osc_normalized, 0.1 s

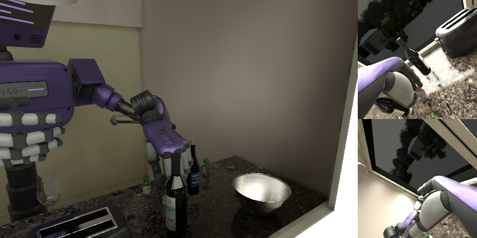R 668 -46 407, -7 100 -1, 99 6 -15, 168, tips 26 -18 216, 37 182 218, 7 183 219, -22 184 213, -49 181 180. L 753 310 84, 9 -1 -100, -99 11 -9, 19, tips 27 -56 217, 36 -100 220, 7 -101 220, -22 -95 213, -49 -99 191. Camera 1329 -195 525, -69 69 -24, 71 70 -1

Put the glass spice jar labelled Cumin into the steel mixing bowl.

[0.000, 0.000, 0.000, 0.000, 0.000, 0.000, -1.00, 0.000, 0.000, 0.000, 0.000, 0.000, 0.000, 0.000, 0.000, 0.000, 0.000, 0.000, 0.000, 0.000, 0.000, 0.000, -0.002, 0.001, 0.023, 0.000, 0.000, 0.000, 0.95, 0.000, 0.000, 0.000, 0.000, 0.000, 0.000, 0.000, 0.000, 0.000, 0.000, 0.000, 0.000, 0.000, 0.000, 0.000]
